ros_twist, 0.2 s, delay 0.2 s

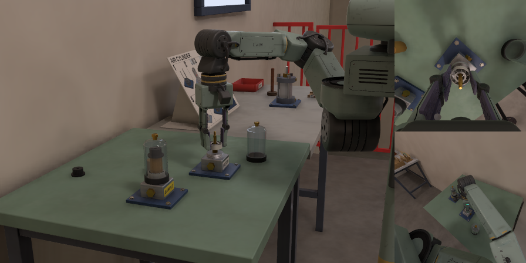R 552 32 85, 0 0 -100, -68 -73 0, 36. Base. Camera 41 1046 434, 47 -84 -28, -88 -48 -2

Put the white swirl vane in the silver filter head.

twist: {linear: {x: -0.003, y: 0.000, z: -0.011}, angular: {x: -0.01, y: 0.02, z: 0.00}}
gripper: {position: 0.051}
cmd_vel: {linear: {x: 0.000, y: 0.000}, angular: {z: 0.00}}
